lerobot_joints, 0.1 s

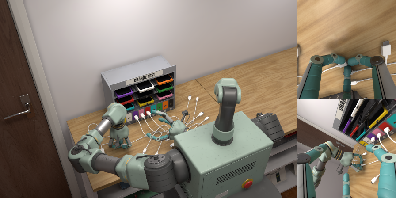R joints 37 27 -80 136 -14 -75 -92, 436 50 171, 82 57 -1, -1 -1 -100, 110, tips 0 -63 147, 55 31 147, -55 32 147. L joints 64 37 -73 96 106 -112 5, 510 204 5, 1 0 -100, -7 100 0, 11, tips 0 12 130, 13 -5 132, -14 -5 131. Torso joints 392. Base. Camera -544 495 1253, 69 -30 -66, -42 -91 -3
{"right_j1.pos": 37.0, "right_j2.pos": 26.6, "right_j3.pos": -79.8, "right_j4.pos": 136.4, "right_j5.pos": -13.6, "right_j6.pos": -75.4, "right_j7.pos": -92.1, "right_grip.pos": 78, "right_thumb_x.pos": 0.0, "right_thumb_y.pos": -63.0, "right_thumb_z.pos": 146.8, "right_index_x.pos": 54.5, "right_index_y.pos": 31.0, "right_index_z.pos": 146.7, "right_middle_x.pos": -55.2, "right_middle_y.pos": 31.8, "right_middle_z.pos": 146.7, "left_j1.pos": 64.4, "left_j2.pos": 37.4, "left_j3.pos": -73.1, "left_j4.pos": 95.7, "left_j5.pos": 106.4, "left_j6.pos": -112.4, "left_j7.pos": 5.4, "left_grip.pos": 8, "left_thumb_x.pos": 0.0, "left_thumb_y.pos": 12.4, "left_thumb_z.pos": 130.1, "left_index_x.pos": 12.8, "left_index_y.pos": -4.8, "left_index_z.pos": 132.2, "left_middle_x.pos": -13.7, "left_middle_y.pos": -5.2, "left_middle_z.pos": 131.4, "t1.pos": 392.2, "forward.pos": 0.0, "left.pos": 0.0, "turn_left.pos": 0.0}

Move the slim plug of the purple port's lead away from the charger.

{"right_j1.pos": 36.9, "right_j2.pos": 26.6, "right_j3.pos": -79.9, "right_j4.pos": 136.5, "right_j5.pos": -13.6, "right_j6.pos": -75.5, "right_j7.pos": -92.1, "right_grip.pos": 78, "right_thumb_x.pos": 0.0, "right_thumb_y.pos": -62.9, "right_thumb_z.pos": 146.8, "right_index_x.pos": 54.9, "right_index_y.pos": 31.1, "right_index_z.pos": 146.7, "right_middle_x.pos": -55.8, "right_middle_y.pos": 31.9, "right_middle_z.pos": 146.9, "left_j1.pos": 68.5, "left_j2.pos": 39.0, "left_j3.pos": -74.9, "left_j4.pos": 99.2, "left_j5.pos": 111.8, "left_j6.pos": -114.7, "left_j7.pos": 11.8, "left_grip.pos": 0, "left_thumb_x.pos": 0.0, "left_thumb_y.pos": 9.3, "left_thumb_z.pos": 128.2, "left_index_x.pos": -0.5, "left_index_y.pos": -1.1, "left_index_z.pos": 123.4, "left_middle_x.pos": -1.6, "left_middle_y.pos": -1.6, "left_middle_z.pos": 123.6, "t1.pos": 392.3, "forward.pos": 0.0, "left.pos": 0.0, "turn_left.pos": 0.0}
